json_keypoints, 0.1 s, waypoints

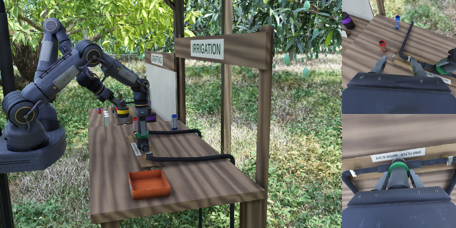R 543 35 97, 1 0 -100, -3 100 0, 58. L 435 238 201, 69 26 -67, 36 -93 0, 68. Base. Camera 429 -1528 515, 16 96 -21, 99 -17 -3
{"right": {"points": [541.2, 35.0, 216.8, 543.7, -4.1, 96.9, 541.5, 73.7, 96.7]}, "left": {"points": [352.2, 206.1, 281.7, 451.1, 196.8, 201.3, 419.5, 278.8, 201.0]}, "base": [0.0, 0.0, 0.000]}

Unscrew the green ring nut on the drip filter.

{"right": {"points": [539.2, 34.6, 217.7, 563.1, 10.1, 97.7, 515.3, 58.7, 97.6]}, "left": {"points": [352.9, 205.7, 281.1, 451.8, 197.4, 200.6, 419.6, 279.2, 200.6]}, "base": [-0.2, -0.8, -0.001]}
